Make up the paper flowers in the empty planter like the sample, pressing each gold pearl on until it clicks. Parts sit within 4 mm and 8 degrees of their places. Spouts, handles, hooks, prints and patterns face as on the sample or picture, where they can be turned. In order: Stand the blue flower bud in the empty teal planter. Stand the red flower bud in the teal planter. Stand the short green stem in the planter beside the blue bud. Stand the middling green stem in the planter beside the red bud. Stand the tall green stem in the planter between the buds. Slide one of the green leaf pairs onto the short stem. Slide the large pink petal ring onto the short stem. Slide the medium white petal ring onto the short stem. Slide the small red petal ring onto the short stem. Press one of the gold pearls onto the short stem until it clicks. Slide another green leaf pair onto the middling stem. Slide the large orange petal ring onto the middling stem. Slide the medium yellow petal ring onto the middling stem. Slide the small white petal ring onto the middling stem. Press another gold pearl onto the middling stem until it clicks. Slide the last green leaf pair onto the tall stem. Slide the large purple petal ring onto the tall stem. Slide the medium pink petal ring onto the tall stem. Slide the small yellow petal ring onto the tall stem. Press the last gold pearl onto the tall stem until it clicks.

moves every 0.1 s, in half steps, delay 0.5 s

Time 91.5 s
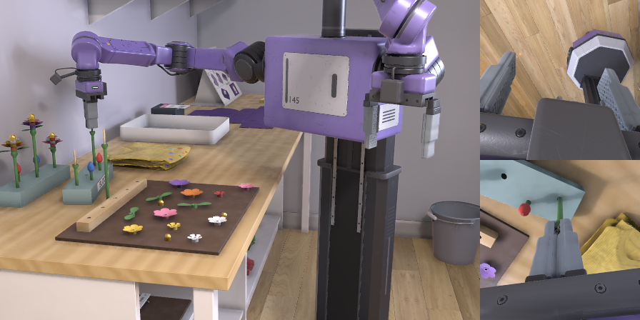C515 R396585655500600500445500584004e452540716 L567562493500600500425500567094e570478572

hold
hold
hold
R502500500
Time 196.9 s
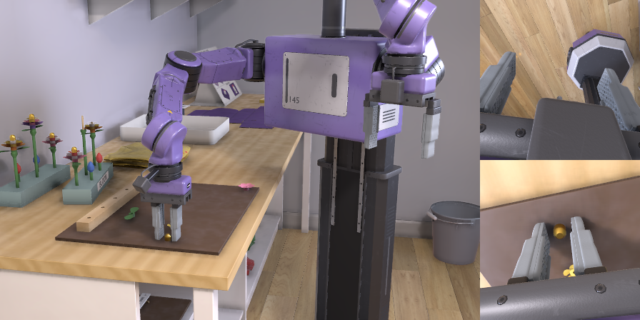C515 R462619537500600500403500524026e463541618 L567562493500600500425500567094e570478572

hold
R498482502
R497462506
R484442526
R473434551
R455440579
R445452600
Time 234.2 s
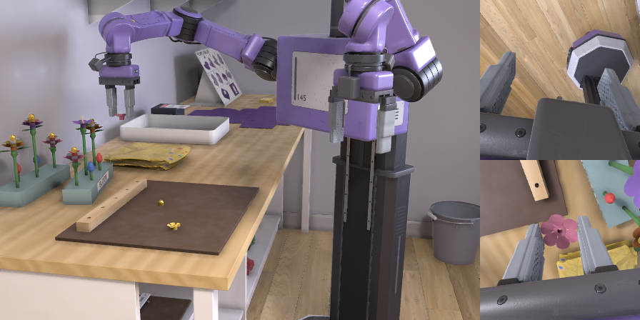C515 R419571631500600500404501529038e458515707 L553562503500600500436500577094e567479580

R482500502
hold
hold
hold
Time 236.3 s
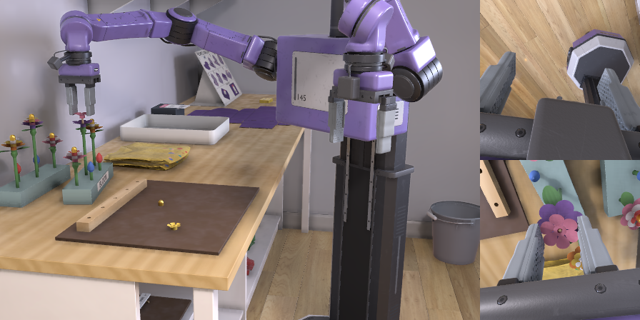C515 R396571631500600500403500525038e455516690 L553562503500600500436500577094e567479580

R502504500500500500509
hold
hold
hold
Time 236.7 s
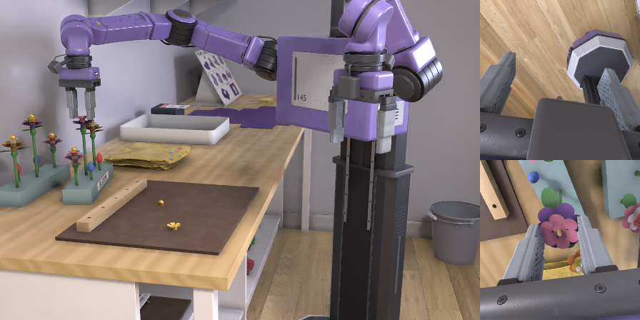C515 R396574631500600500403500525038e455517691 L553562503500600500436500577094e567479580

hold
R500500502
hold
hold
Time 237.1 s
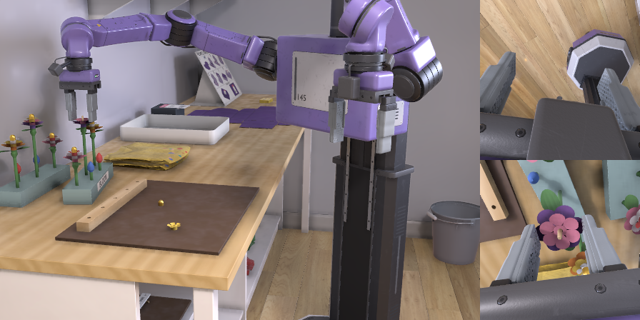C515 R396575631500600500403500525047e455517691 L553562503500600500436500577094e567479580

R500500500
hold
R500498500
R500482500
R504464498
R514448483500502500500
R531450465500504500500
R550474441500506500500
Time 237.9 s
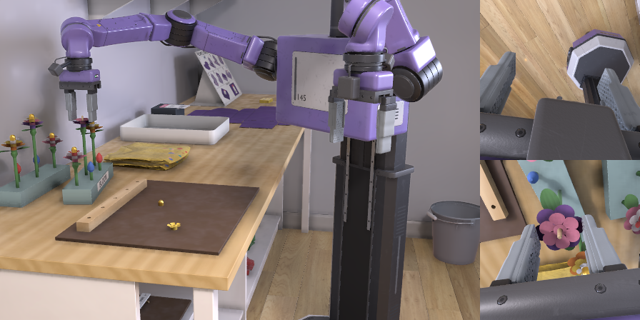C515 R396575631500600500403500525047e455517691 L553562503500600500436500577094e567479580

R569504423500508500494
R578532412500510500500
R580550410500510500500
R578556412498510500500
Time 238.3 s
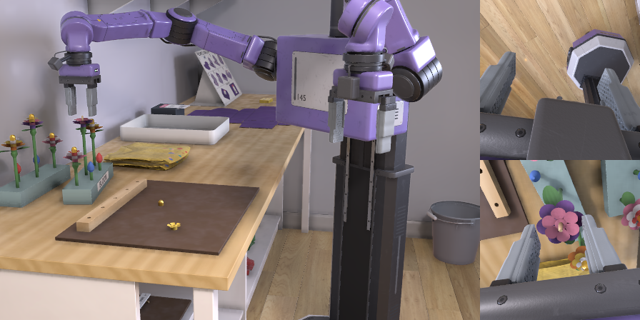C515 R397570630500600500403500525047e456515690 L552562503500600500436500577094e567479580

R578560412498510500500e494526456
R578560412498510500500
R578560412500510500500
R578560412500510498500
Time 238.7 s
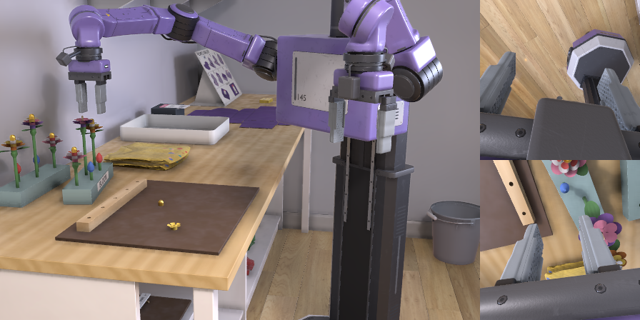C515 R407568618500600500405500530041e456513686 L553562503500600500436500577094e567479580

R578560412500510498500
R578560412498510500500
R576558414498510500500
R576558414498510500500
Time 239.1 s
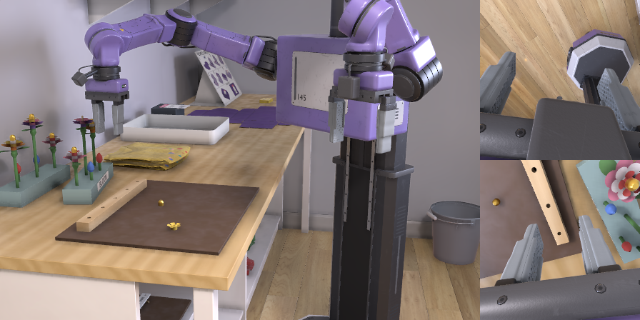C515 R421579602499600500407499536041e456517678 L553562503500600500436500577094e567478580

R576558412498510500500
R578560412500510500500
R578560412500510500500
R576558414500510500500
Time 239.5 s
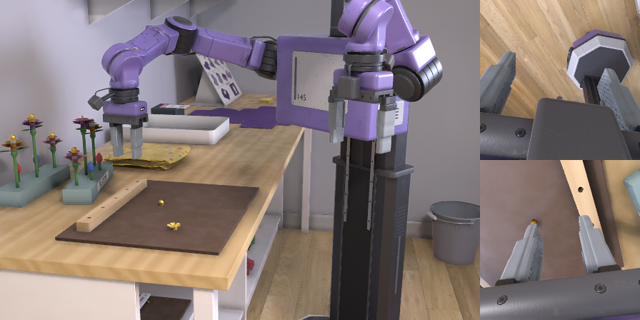C515 R437591584500600500409500542041e458524662 L553562503500600500436500577094e567478580

R570554419498508500500
R558544434498506502500
R541532452498506502500
R522518474
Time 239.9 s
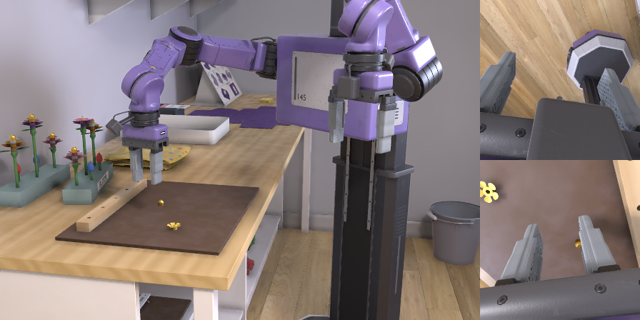C515 R450602568500600500412500548041e465531647 L553562503500600500436500577094e567478580

hold
R500502498
hold
hold
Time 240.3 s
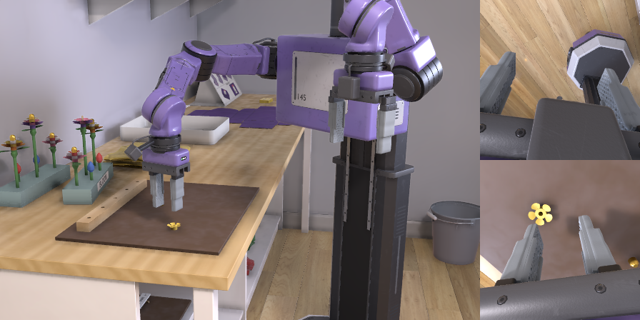C515 R461610556500600500415500552041e473537637 L553562502500600500436500577094e567478580

R500514500
R500528498
R500536500
R498530500
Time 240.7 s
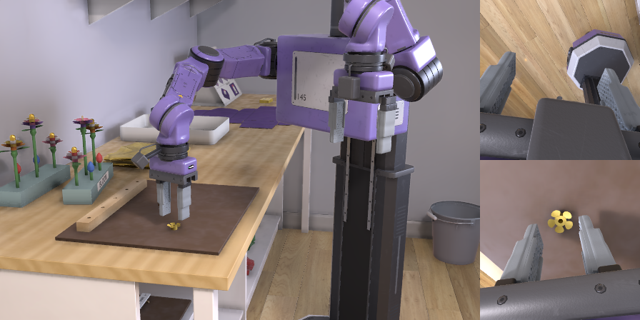C515 R464613552500600500416500554041e476540633 L553562503500600500436500577094e567478580

R500520500
R500508500500498500500
hold
hold
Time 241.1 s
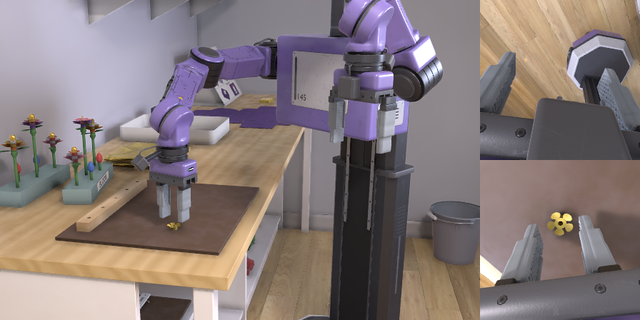C515 R464615552500600500416500554041e477541633 L553562503500600500436500577094e567478580

hold
R500500500500500500485
hold
hold
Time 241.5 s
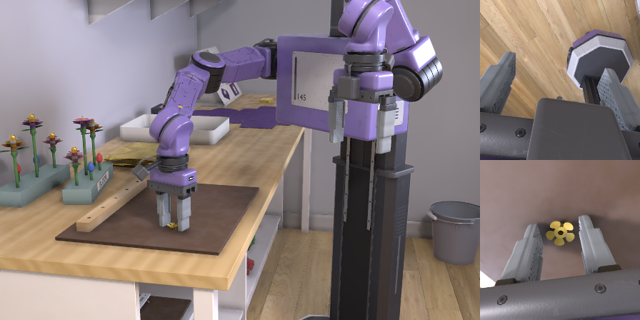C515 R464619552500600500415500553041e478543632 L553562503500600500436500577094e567478580

hold
hold
hold
R498482500
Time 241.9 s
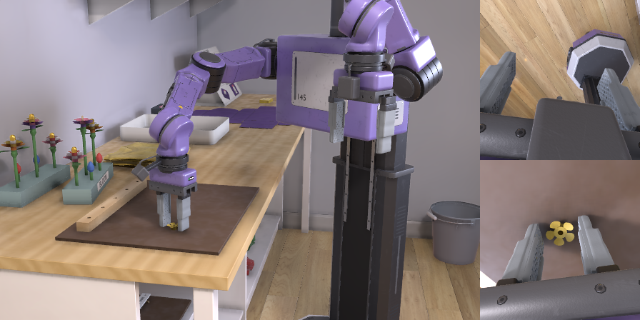C515 R464619552500600500415500553028e478543632 L553562503500600500436500577094e567478580

R496462504
R482438520
R468426541500498500500
R448426563500496500500
R435434579500494498500
R426440588500492498500
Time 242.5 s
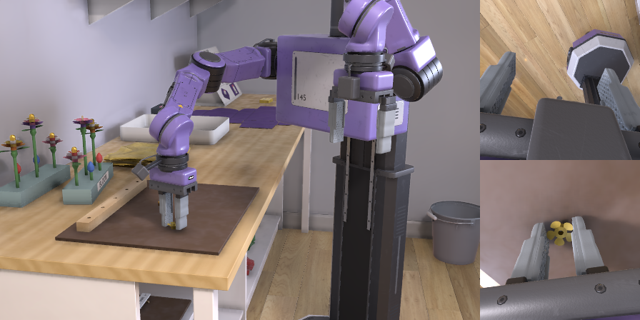C515 R464617552500600500415500553028e478543632 L553562503500600500436500577094e567478580

R425444592500492498500
R427444592502492500500
R427444592502494500500
R425444592502494500500
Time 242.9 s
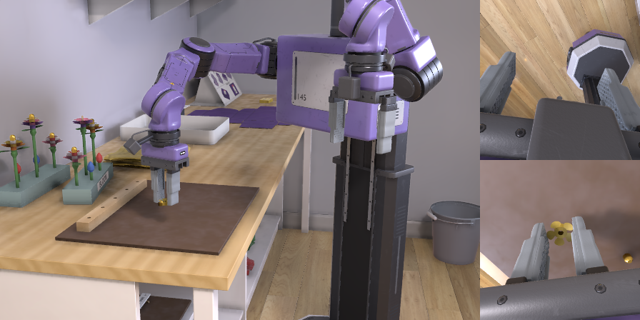C515 R458605560499600500414500551028e470534640 L553562503500600500436500577094e567478580

R425446592502494500500
R425446592500492500500
R425446592502492500500
R425444592502492500500
